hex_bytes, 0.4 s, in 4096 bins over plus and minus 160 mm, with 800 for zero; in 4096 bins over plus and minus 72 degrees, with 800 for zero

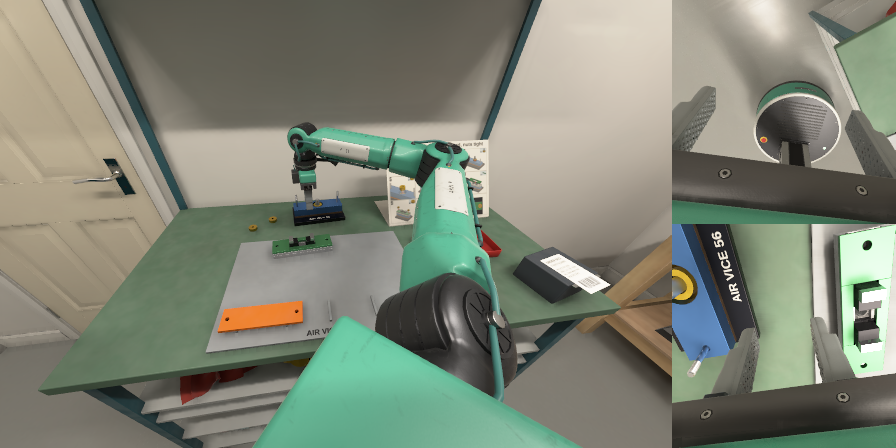R -91 381 652, 0 100 -1, 21 -1 -98, 44. L -633 183 60, 0 100 0, 53 0 85, 110. Base. Head -58 36. Camera 509, 0 59 81, 100 0 0

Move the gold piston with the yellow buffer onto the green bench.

9A33FA8048017FE7F7B10800800800800800800000800800800800800
